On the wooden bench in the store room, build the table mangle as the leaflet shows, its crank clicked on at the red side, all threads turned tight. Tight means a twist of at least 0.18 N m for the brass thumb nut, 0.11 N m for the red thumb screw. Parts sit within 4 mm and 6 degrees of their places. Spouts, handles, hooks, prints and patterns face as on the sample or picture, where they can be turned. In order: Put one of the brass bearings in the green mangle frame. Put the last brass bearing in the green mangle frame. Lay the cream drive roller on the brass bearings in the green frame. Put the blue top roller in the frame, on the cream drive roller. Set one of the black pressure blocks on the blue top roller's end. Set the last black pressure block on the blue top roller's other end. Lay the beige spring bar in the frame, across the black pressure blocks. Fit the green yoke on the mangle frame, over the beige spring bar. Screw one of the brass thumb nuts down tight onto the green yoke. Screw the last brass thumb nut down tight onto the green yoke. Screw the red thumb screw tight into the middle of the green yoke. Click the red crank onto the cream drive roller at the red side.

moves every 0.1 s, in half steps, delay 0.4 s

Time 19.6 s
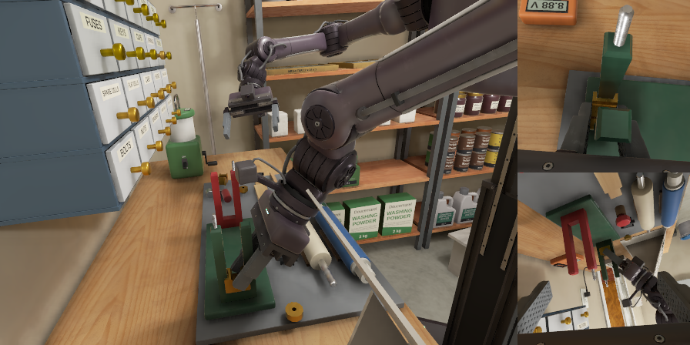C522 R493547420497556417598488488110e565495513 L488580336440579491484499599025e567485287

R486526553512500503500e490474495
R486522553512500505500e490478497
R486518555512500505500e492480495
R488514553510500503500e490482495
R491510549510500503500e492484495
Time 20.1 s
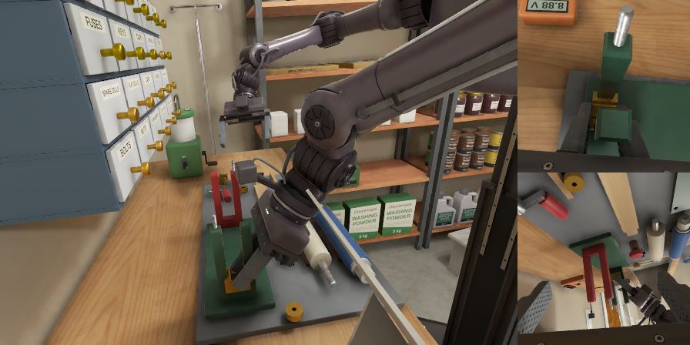C522 R489556433497565424599492489110e561487512 L488580336440579491484499599025e567485287

R493508548510500503500e495484493
R494506542508502503500e494486497
R494504536508502503500e494486495
R497504532e492490495
R497500524504500502500e494492495
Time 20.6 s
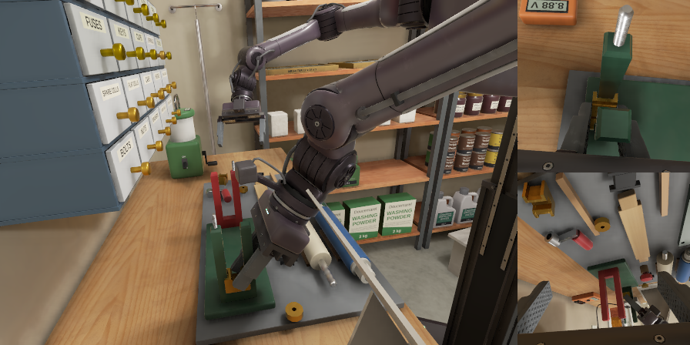C522 R485561450494572431599497488110e561481512 L488580336440579491484499599025e567485287

R501500514504500502500
R501498508
hold
hold
hold
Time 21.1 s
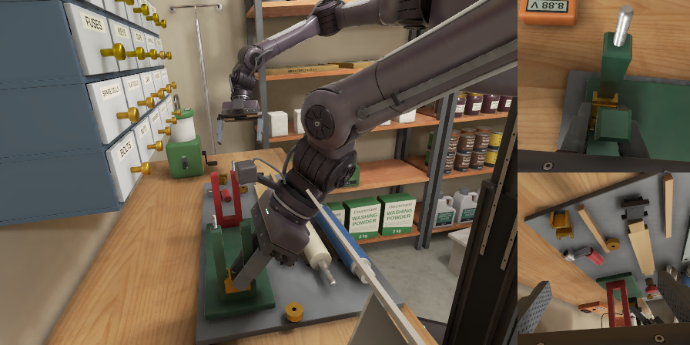C522 R483562458492575434599500488110e561478512 L488580336440579491484499599025e567485287

hold
hold
R505496494
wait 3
R494508497500500500460 L502502498500500500515
R485520494500500500460 L504500498
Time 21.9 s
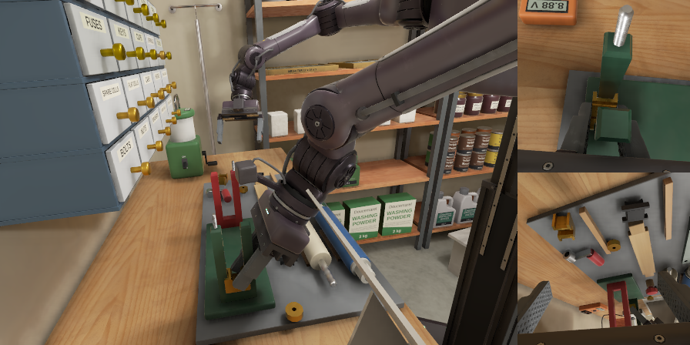C522 R483562458492575435599500487110e562478512 L488580336440579491484499599025e567485287

R471536491502500500460 L520492502
R461548492 L540484504
R459552492500500500460 L556472506502500498500
R461550492500500502460 L568466507503500494500
R469538493500502502463 L578460506503500488500
R480524496 L586458503506502481500e526472479
